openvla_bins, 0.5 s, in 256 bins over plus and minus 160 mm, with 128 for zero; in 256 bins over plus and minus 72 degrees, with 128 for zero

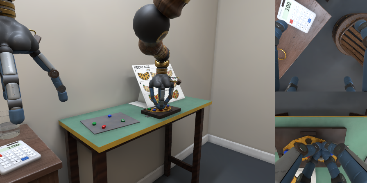R 130 79 981, 0 98 20, -100 0 2, 3, tips 0 -11 180, 11 0 181, 0 11 181, -12 0 181. L -282 25 392, 0 98 19, 78 -13 62, 195, tips 0 110 179, 110 0 179, 0 -110 179, -110 0 179. Camera 323, 0 -98 -20

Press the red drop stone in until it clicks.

128 143 131 128 128 128 0 128 131 127 124 128 126 128 123 126 133 128 126 128 128 127 128 128 128 255 128 128 128 128 128 128 128 128 128 128 128 128
